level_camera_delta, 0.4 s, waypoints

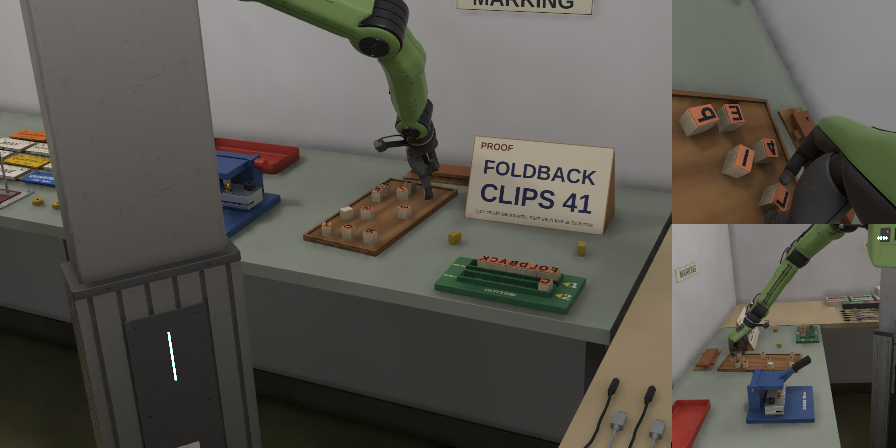R 145 780 1919, 25 97 1, -4 0 100, 17, tips 15 25 124, 15 70 125, 6 43 74, -10 40 66. Base. Camera 813, -3 41 91, 100 6 0

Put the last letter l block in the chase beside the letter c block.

R500500500500500500489t500508500i500493500m500500500r500500499 B500500500
